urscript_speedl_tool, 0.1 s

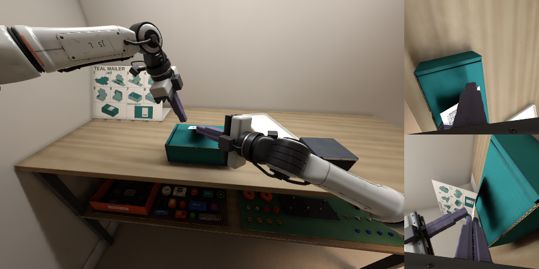R -3 234 381, -63 22 75, -4 95 -31, 0. L -72 231 458, 24 94 24, 11 -28 95, 0. Base. Head 4 34. Camera 365, 0 55 83, 100 0 0

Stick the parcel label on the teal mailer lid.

speedl(in_tool([-0.006, 0.051, -0.001, 0.00, 0.00, 0.00]), a=5) # right
rq_move(255) # right
speedl(in_tool([-0.145, 0.048, 0.064, 0.00, 0.00, 0.00]), a=5) # left
rq_move(255) # left
set_base([0.000, 0.000, 0.00])
set_head([0.00, 0.00])
